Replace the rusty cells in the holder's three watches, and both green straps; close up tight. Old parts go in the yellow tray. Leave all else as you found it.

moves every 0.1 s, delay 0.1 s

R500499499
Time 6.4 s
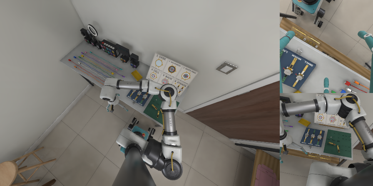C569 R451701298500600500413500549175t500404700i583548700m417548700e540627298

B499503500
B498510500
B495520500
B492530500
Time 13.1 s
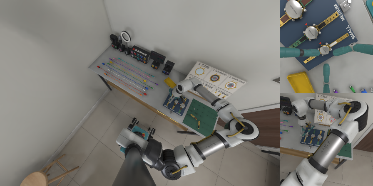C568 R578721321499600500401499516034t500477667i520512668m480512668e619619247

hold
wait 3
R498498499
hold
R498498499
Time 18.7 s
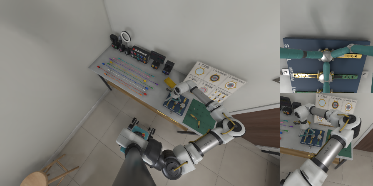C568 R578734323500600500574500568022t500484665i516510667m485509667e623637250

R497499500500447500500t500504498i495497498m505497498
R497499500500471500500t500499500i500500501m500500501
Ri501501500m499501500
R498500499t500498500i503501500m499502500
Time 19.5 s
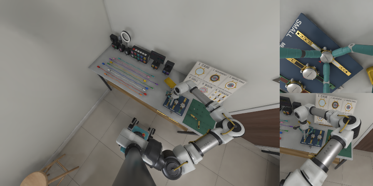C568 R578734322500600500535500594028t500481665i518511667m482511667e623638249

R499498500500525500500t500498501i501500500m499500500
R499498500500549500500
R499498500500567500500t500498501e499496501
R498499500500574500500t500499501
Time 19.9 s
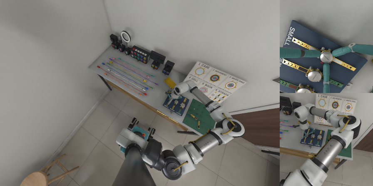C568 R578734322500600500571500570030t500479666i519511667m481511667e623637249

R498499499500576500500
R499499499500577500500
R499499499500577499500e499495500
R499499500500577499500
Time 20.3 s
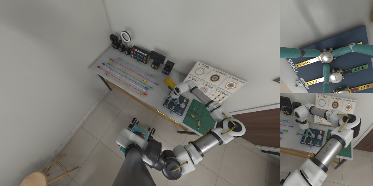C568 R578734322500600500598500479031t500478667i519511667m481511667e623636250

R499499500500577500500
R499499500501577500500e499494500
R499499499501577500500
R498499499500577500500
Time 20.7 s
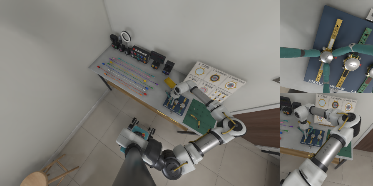C568 R578734322500600500555500416031t500478667i519511667m481511667e622633250

R498498500500577500500e498493501
R499499500500577500500
R499499500500577500500
R499499499500577500500
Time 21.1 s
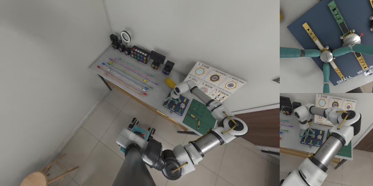C568 R578734322500600500459500409031t500478667i519511667m481511667e622631251

R499499499500578500500e497492502
R499499500500577500500
R498498500500577499500
R499498500500573500500t500502500i498499500m502499500
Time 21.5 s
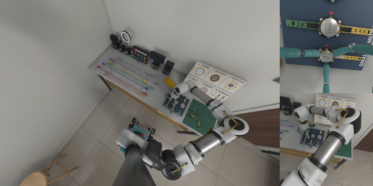C568 R578734322500600500403500474030t500478667i519511667m481511667e620627251

R499499499500553500500t500504500i496498500m504498500
R499499499500529500500t500504500i496498500
Rt500501500i500499500m500500501
Rt500503498i496498498m504498498
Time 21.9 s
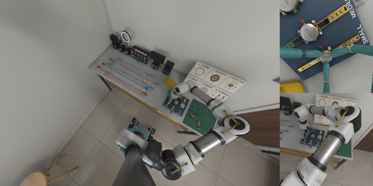C568 R578734322500600500400500510024t500482667i516509667m484509667e620626251

hold
Rt500504498i496498498m505497497
Rt500502500
Rt500502500
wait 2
R499499500500475500500e501504500
R499499500500451500500
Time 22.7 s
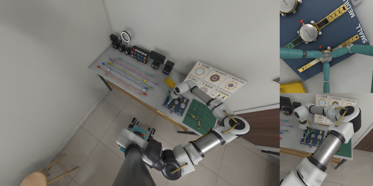C568 R578734322500600500400500504022t500484666i515509667m484509667e620626251

R499499500500431500500
R499499500500425500500e505510496
R499499500500423500500t500503498i495497497m505497497
R498499500500423500500t500504498i494496497m506496497
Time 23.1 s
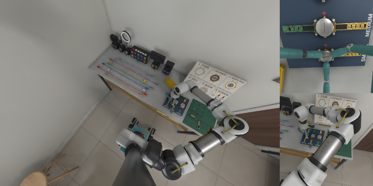C568 R578734322500600500429500430022t500484666i515509667m485509667e621629251

R498499500500423500500e503508498
R498499500500423500500t500505498i492495496m508495496
R498499500500423500500
R498499500500423500500t500507497i491495495m509494495
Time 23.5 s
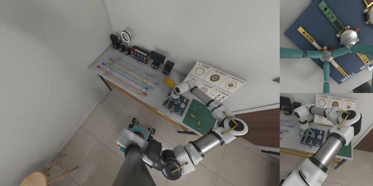C568 R578734322500600500509500400022t500484666i515509667m485509667e622632250

R498499500500423500500i490494495m510494495e502508499
R498499500500423499500t500508496i489493494
R497499500500422499500i488493494m511493494
R497499500500422499500t500509495i488492493m512492493
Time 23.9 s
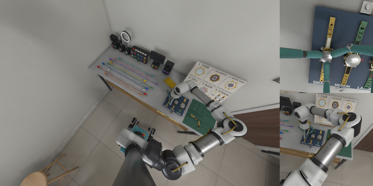C568 R578734322500600500583500444022t500484666i515509667m485509667e622634250

R497499500500422500500i487492492m513492493e501507500
R497499500500423500500
R498499499500423500500t500510494i485491491m515491492
R498499499500423500500
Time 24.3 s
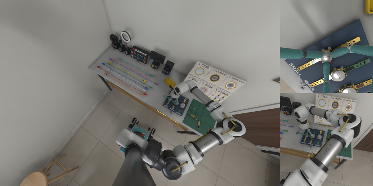C568 R578734323500600500598500519022t500484665i515509667m485509667e623636250

R498499499499423499500t500512494i484490491m516490491e501506500
R498499499499427499500t500509495i488492493m513492493
R498499499500447499500t500503498i495497498m505497498
R498499499500471500500t500499500i501500500m500500501
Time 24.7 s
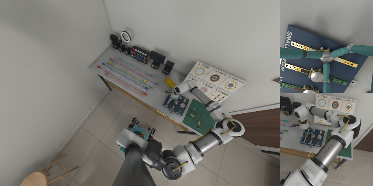C568 R578734322500600500550500587022t500484665i515509667m484509667e623638249

Rt500498500i501501500m499501500
R498500499t500497500i502501500m498501500
Rt500497500i503501500m498501500
Ri502501500m498501500
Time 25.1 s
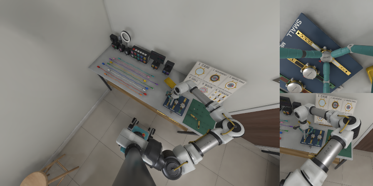C568 R578734322500600500535500594025t500482665i516510667m483510667e623638249

hold
R499499500500504500500
R499498500500525500500t500499501i501500500e499498501
R499498500500549500500t500498502
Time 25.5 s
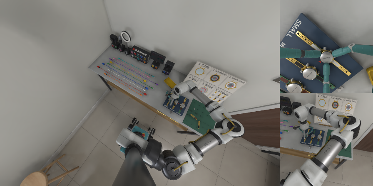C568 R578734322500600500538500593028t500481665i518511667m482511667e623638249

R499498500500567500500
R499499499501574500500m499500501e500497499
R499499499501576500500
R498499499500577500500e499494500
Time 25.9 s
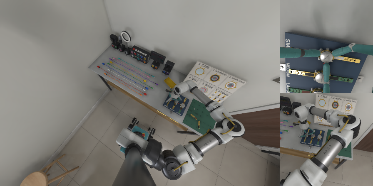C568 R578734322500600500594500534030t500479667i519511667m481511668e623636249

R498499500500577500500i500500501
R499499500500577500500
R499499500500577500500e499494500
R499499499500577500500
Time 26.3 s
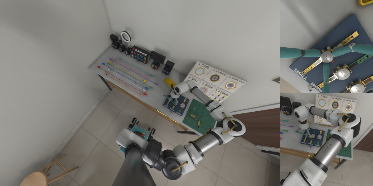C568 R578734322500600500591500458031t500479667i519511668m481511668e623635250

R499498500500577499500
R499499499500577499500
R499498500501577499500e498493501
R498499500501577500500
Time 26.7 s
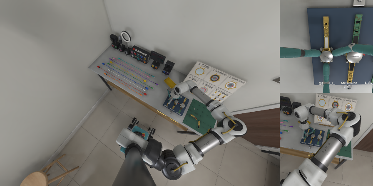C568 R578734322500600500513500401031t500479667i519511668m481511668e622632250

R498499500500577500500
R498499500500578500500e498493501
R499499499500578500500
R499498499500577500500
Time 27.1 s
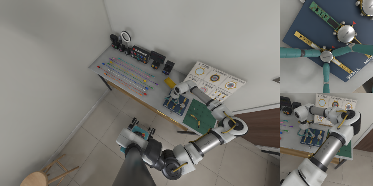C568 R578734322500600500431500427031t500479667i519511668m481511668e621629251

R499499499500577500500e498492500
R499499500500573500500t500503500i497498500m503499500
R499499500500553500500t500505500i495497500m505498500
Rt500505500m505497500
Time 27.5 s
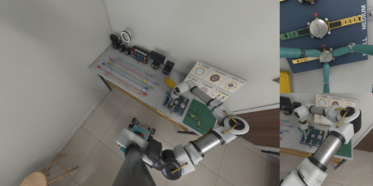C568 R578734322500600500400500501025t500481667i516509668m483510668e620627251

R499499499500510500500t500502499i497498498m503498498
Rt500503498i496497497m503498497
Rt500505498i494497497m505497497
hold
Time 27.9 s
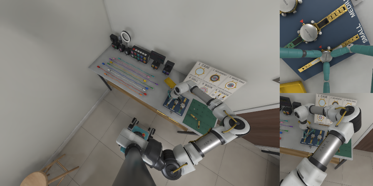C568 R578734322500600500400500510022t500484667i515509667m484509667e620626252

R499499500
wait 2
R498499500500477500500
R498499500500453500500t500504498i494496497m506496497
R498499500500434500500i493496497m507496497e503509499
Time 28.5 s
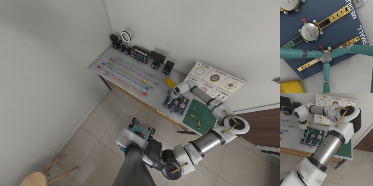C568 R578734322500600500401500489022t500484667i515509668m484509667e620627251

R499499500500428500500t500505497i492496496m508496496
R499499500500427500500t500506497i491495495
R498499500500426500500m509495495
R498499500500426500500t500507497i490494495m510494495e503508498
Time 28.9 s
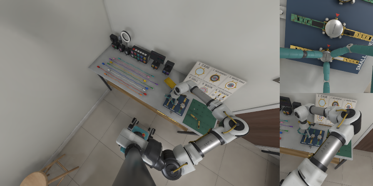C568 R578734322500600500442500419022t500484666i515509667m485509667e621630250

R498499500500426499500t500508496i489494494m511494494
R498499500500426499500i488493494m511493494
R498499500500426500500t500509495i487493493m512493493
R498499500500426500500i486493492m512492493e502508499
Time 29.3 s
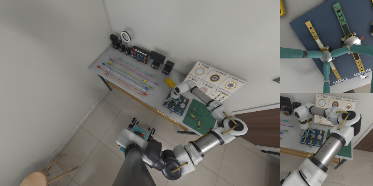C568 R578734322500600500523500403021t500484666i515509668m485509667e622632250

R498499500500426500500t500510495i486492492m513491492
R497499500500426499500
R497499500500426500500t500511494i485491491m515491491
R497499500500426500500e502505498
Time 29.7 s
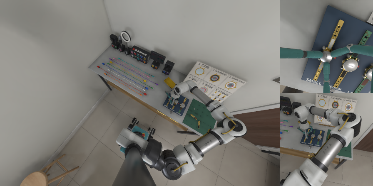C568 R578734322500600500593500463021t500484666i515509667m485510667e622635250

R497499499500426500500
R498499499500426500500
R498499499500426499500
R498499499500426499500e502506498
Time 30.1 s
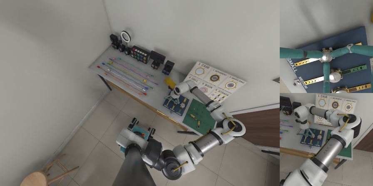C568 R578734322500600500589500545021t500484666i515509667m485510667e623636249

R498499499500430499500
R498499499499450500500
R498499499499473500500
hold
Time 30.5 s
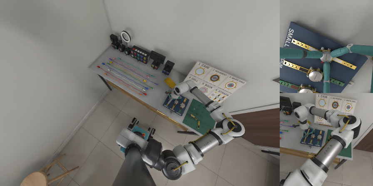C568 R578734322500600500553500585021t500484666i515509667m485510667e623638249

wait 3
R498498499
R498497499
R498495499
R498493499
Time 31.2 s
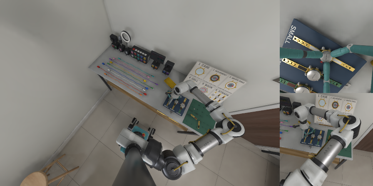C568 R578733322500600500552500585021t500484666i515509667m485510667e623637249

R498491499t500510495
R499491500t500508496i487493493m512492493
R499493500t500507497i489494494m510493494
hold
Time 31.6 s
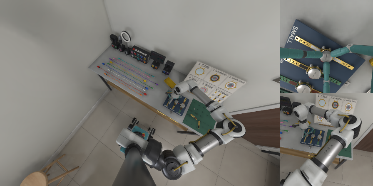C568 R578731322500600500552500585021t500484666i515509667m485509667e623636249

hold
hold
R499499493500517500500
R498499486501534500500e505497489
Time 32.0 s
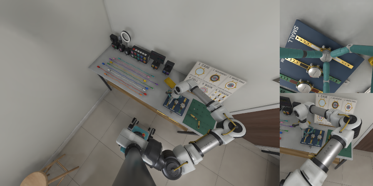C568 R578731322500600500556500583021t500484667i515509667m484509667e623636249

R498499477501548500500e508495482
R498499471501552500500e509494478
R498501467500553500500t500508496i488493493m512493493
R497503467500553500500t500509495i487492492m513493492
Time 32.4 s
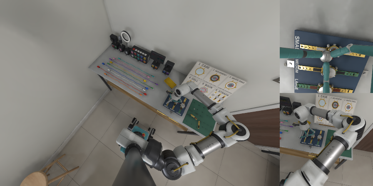C568 R578731314500600500592500540021t500484667i515509667m484509667e626634242

R497506474500550500500t500510495i486492492m514492492
R498509482499544500500
R498510491499529500500
R499509496499515500500e501502499
